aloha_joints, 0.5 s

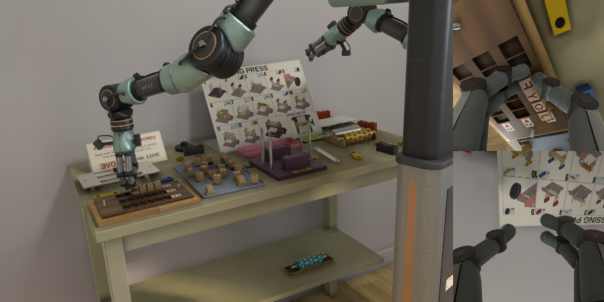R joints -25 2 140 0 -61 -87, 454 -242 298, 82 -1 -58, 2 100 1, 29, tips 0 -24 146, 12 22 147, -12 22 147. L joints 22 30 48 26 -80 116, 456 523 45, -10 2 -100, 71 -70 -9, 6, tips 0 12 146, 12 -7 144, -12 -14 147. Torso joints 930. Base. Camera -606 1045 479, 74 -60 -30, -64 -76 -7
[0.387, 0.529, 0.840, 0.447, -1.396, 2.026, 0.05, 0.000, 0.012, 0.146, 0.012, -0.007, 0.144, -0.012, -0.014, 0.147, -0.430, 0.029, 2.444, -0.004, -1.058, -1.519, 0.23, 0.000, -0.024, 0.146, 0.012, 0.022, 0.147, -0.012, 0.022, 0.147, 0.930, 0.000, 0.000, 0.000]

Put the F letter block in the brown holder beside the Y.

[0.368, 0.541, 0.894, 0.461, -1.429, 2.042, 0.00, 0.000, 0.005, 0.143, 0.012, -0.008, 0.144, -0.012, -0.004, 0.143, -0.430, 0.029, 2.444, -0.004, -1.059, -1.519, 0.23, 0.000, -0.024, 0.146, 0.012, 0.022, 0.147, -0.012, 0.022, 0.147, 0.930, 0.000, 0.000, 0.000]
